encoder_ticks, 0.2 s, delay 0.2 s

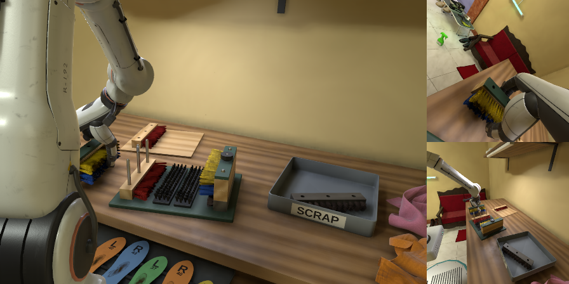R joints -21 14 115 41 52 -140, 509 313 55, 26 7 -96, -24 97 0, 61, tips 22 24 177, 34 107 178, 9 107 178, -14 57 86, -30 57 77. Torso joints 461. Base. Camera -147 -295 461, 86 35 -38, 39 -92 4
1804,2210,3362,2517,2638,455,61,22,24,177,34,107,178,9,107,178,-14,57,86,-30,57,77,461,0,0,2048

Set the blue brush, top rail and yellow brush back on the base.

1826,2130,3315,2393,2751,538,46,23,50,172,33,93,176,8,94,175,-15,59,80,-30,59,73,461,0,0,2048
